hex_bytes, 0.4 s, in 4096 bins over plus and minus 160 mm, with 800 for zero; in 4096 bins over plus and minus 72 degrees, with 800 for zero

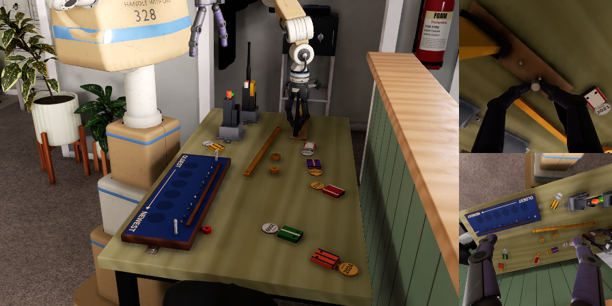R -49 200 1082, 0 100 0, 50 0 87, 126, tips 0 -74 146, 0 74 147. L 225 502 1333, 0 100 0, 51 0 -86, 17, tips 0 17 146, 0 -16 146. Base. Camera 533, 0 42 91, 100 -1 0

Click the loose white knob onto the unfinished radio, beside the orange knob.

800800800800800800000800800800800800800800800800800800800FFF8007CC7F78008497EC800800800
